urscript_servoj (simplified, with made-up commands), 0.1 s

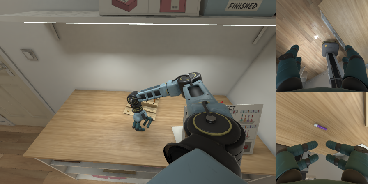R joints 67 65 -100 93 -83 84 -55, 327 -344 53, -50 8 -86, -16 -99 0, 16, tips 19 -16 109, 19 16 109, -19 16 109, -19 -16 109. L joints 116 42 -100 86 -71 99 -46, 509 213 386, 0 0 -100, 0 -100 0, 112, tips 19 66 131, 19 -66 131, -19 -66 131, -19 66 131. Torso joints 771. Base. Head -46 41. Camera 113 -61 679, 52 -54 -66, -72 -70 0
right: servoj([1.1750, 1.1415, -1.7432, 1.6160, -1.4486, 1.4725, -0.9638])
right: rq_move(219)
right: set_thumb([0.019, -0.016, 0.109])
right: set_index([0.019, 0.016, 0.109])
right: set_middle([-0.019, 0.016, 0.109])
right: set_ring([-0.019, -0.016, 0.109])
left: servoj([2.0301, 0.7407, -1.7526, 1.5053, -1.2446, 1.7241, -0.8115])
left: rq_move(0)
left: set_thumb([0.019, 0.066, 0.131])
left: set_index([0.019, -0.066, 0.131])
left: set_middle([-0.019, -0.066, 0.131])
left: set_ring([-0.019, 0.066, 0.131])
set_torso([0.771])
set_base([0.000, 0.000, 0.0000])
set_head([-0.7986, 0.7207])

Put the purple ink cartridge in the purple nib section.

right: servoj([1.2002, 0.9695, -1.7846, 1.5157, -1.5398, 1.6619, -1.2267])
right: rq_move(218)
set_base([0.000, 0.000, 0.0002])
set_head([-0.7972, 0.7205])
